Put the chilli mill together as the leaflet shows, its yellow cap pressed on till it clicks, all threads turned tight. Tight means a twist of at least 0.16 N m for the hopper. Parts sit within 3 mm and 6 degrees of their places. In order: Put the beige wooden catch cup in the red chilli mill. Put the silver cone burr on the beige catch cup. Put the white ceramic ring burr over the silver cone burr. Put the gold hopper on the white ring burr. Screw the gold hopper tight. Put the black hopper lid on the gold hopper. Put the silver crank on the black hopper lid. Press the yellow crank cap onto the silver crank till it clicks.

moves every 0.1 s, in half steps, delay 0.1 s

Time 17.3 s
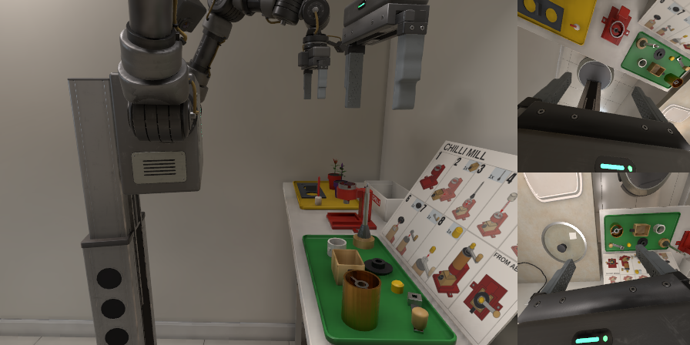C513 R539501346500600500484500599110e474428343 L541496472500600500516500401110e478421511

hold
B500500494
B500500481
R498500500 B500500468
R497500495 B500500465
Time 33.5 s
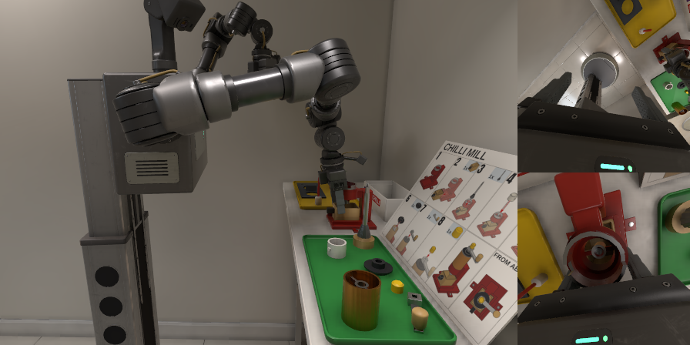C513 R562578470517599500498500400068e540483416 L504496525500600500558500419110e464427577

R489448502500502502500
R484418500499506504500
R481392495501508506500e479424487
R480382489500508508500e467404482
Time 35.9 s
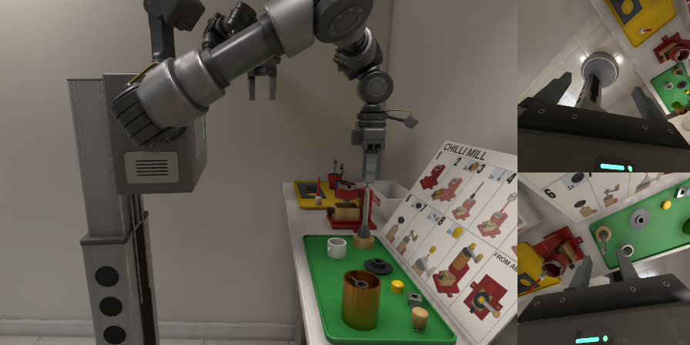C513 R569546431500600500481500402044e533459383 L504496525500600500558500419110e464427577

R500556500
R500538500
R498522500
R498510500
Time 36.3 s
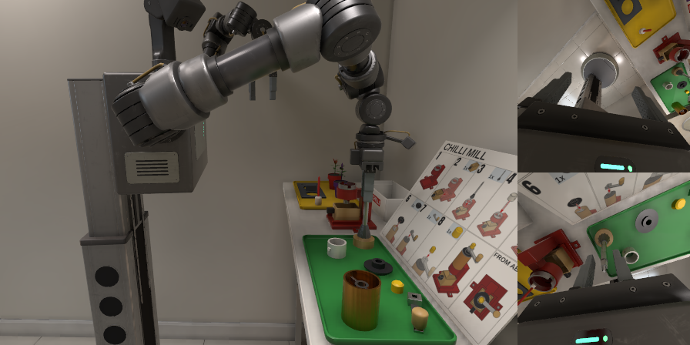C513 R569558431500600500481500402033e536466383 L504496524500600500558500419110e464427577

hold
hold
hold
R500500500500500502467
hold
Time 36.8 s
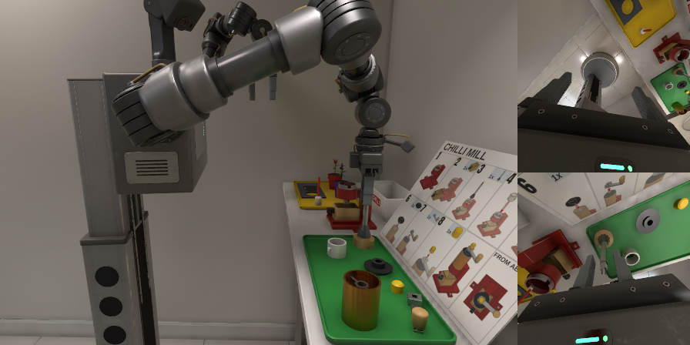C513 R568560431500600500481500402033e536467383 L504496525500600500558500419110e464427577

hold
hold
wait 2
R500492500
R500480500e491480502
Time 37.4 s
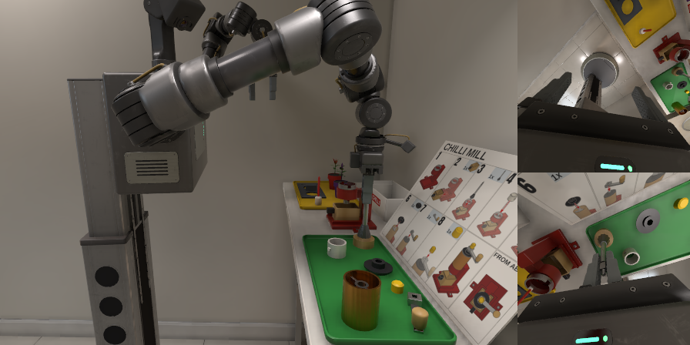C513 R568560431500600500481500402011e536467383 L504496525500600500558500419110e464427577

R501456506
R498430516
R497412536
R498410559
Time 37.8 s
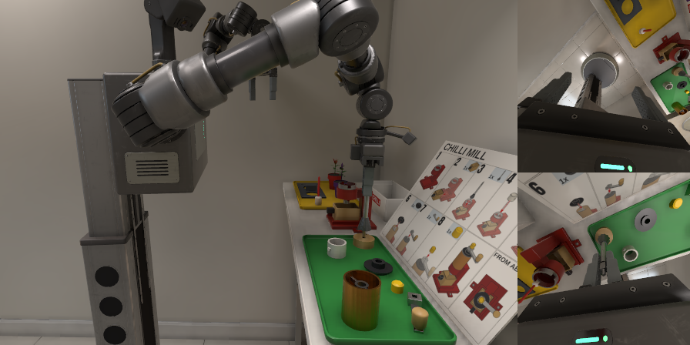C513 R569555432499600500481500402011e534462384 L504496524500600500558500419110e464427577

R497418578
R497426588500498498500
R496432592
R496436594
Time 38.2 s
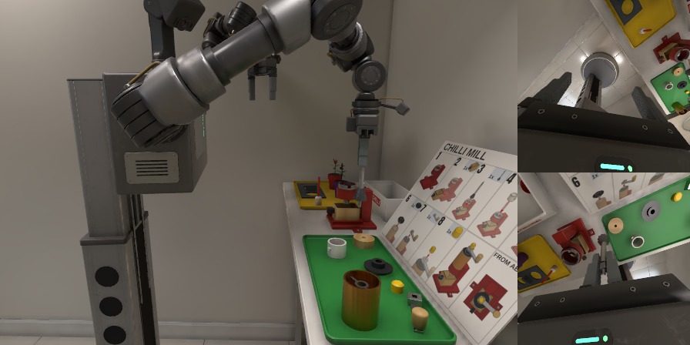C513 R568539443499600500481500402011e531454396 L504496524500600500558500419110e464427577

R495446589
R495462587
R497480571
R498492551
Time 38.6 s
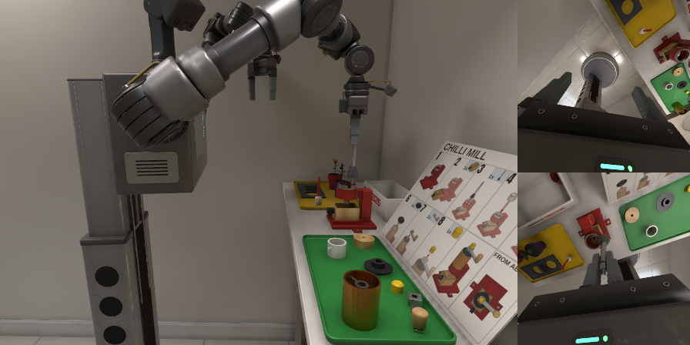C513 R567527462500600500482500402011e526451414 L504496525500600500558500419110e464427577

R500496527500498500500
R500498510
hold
hold
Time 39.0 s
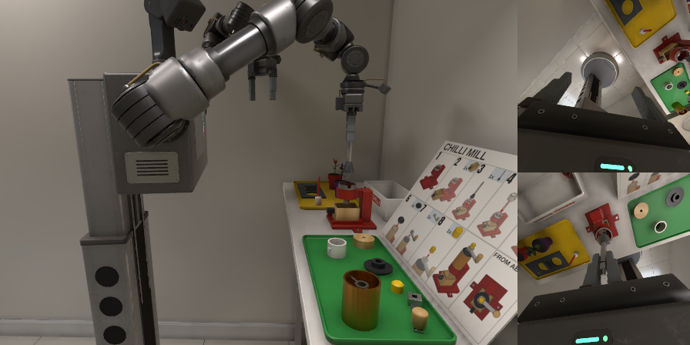C513 R567526470500600500482500402011e524452422 L504496525500600500558500419110e464427577

hold
hold
R498512500500502500500
R496530499
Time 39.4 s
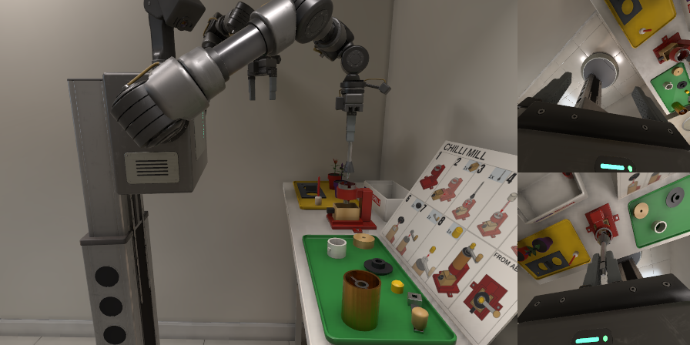C513 R567526470500600500482500402011e525452422 L504496525500600500558500419110e464427577

R496552499
R499566498
R500566498
R500556500e516524496
